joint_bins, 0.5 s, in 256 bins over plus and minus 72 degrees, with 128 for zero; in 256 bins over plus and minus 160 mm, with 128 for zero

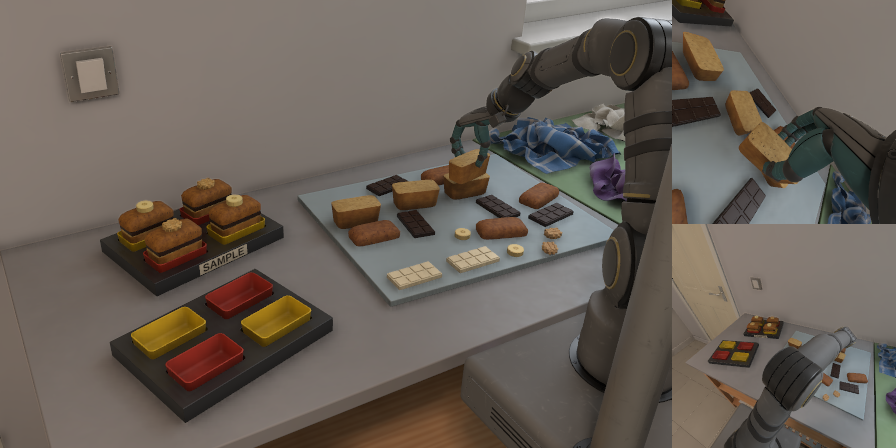R joints 34 27 17 93 24 31 -51, 567 -113 117, 1 0 -100, 97 23 1, 34, tips 13 16 104, 18 62 105, 3 62 105. Torso joints 535. Base. Camera -397 692 693, 76 -41 -51, -47 -88 1

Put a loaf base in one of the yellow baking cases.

106 106 129 157 121 112 154 54 128 129 128 128 128 128 128 127 128 128 128 128 128
